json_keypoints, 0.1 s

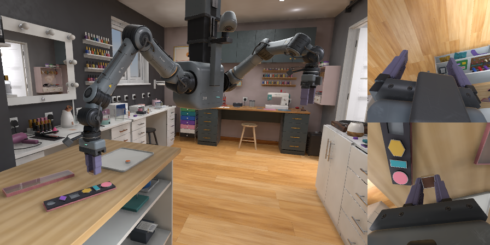R 67 -730 54, 0 1 -100, -98 -22 0, 28. L 592 49 311, 0 0 -100, 0 -100 0, 94. Base. Camera 865 -1084 401, -67 72 -19, 73 68 2
{"right": {"points": [67.7, -731.0, 174.3, 90.9, -724.7, 54.2, 43.7, -735.4, 54.3]}, "left": {"points": [591.9, 48.7, 431.3, 592.0, -8.3, 311.3, 592.0, 105.7, 311.3]}, "base": [0.0, 0.0, 0.000]}

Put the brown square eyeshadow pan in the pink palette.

{"right": {"points": [96.3, -774.3, 173.6, 119.2, -771.7, 53.6, 73.6, -777.0, 53.6]}}
